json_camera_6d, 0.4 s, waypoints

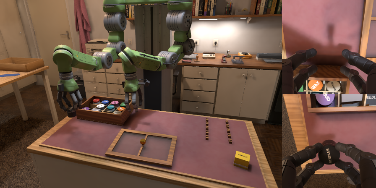R -342 67 939, 1 93 36, 95 11 -30, 22, tips 19 -19 146, 18 19 147, -18 19 146, -18 -18 146. L -31 63 984, 12 92 37, -29 39 -87, 47, tips 18 31 146, 18 -31 147, -18 -31 147, -18 31 147. Base. Camera 1374, -3 -92 -40
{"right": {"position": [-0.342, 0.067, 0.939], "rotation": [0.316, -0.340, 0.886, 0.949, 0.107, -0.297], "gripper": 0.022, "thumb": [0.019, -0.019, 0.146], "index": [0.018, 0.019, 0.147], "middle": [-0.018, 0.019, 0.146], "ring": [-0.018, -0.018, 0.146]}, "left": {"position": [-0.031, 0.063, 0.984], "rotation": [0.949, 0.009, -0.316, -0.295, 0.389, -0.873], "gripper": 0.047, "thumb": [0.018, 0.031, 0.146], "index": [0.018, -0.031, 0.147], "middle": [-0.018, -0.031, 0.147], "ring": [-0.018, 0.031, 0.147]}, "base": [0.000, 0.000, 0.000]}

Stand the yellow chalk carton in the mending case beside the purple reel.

{"right": {"position": [-0.239, 0.044, 0.982], "rotation": [0.306, -0.290, 0.907, 0.952, 0.109, -0.287], "gripper": 0.006, "thumb": [0.019, -0.010, 0.143], "index": [0.018, 0.006, 0.142], "middle": [-0.018, 0.008, 0.142], "ring": [-0.018, -0.007, 0.142]}, "left": {"position": [0.063, 0.090, 0.914], "rotation": [0.931, 0.032, -0.363, -0.348, 0.374, -0.859], "gripper": 0.046, "thumb": [0.018, 0.031, 0.146], "index": [0.018, -0.031, 0.147], "middle": [-0.018, -0.031, 0.147], "ring": [-0.018, 0.031, 0.147]}, "base": [0.000, 0.000, 0.000]}
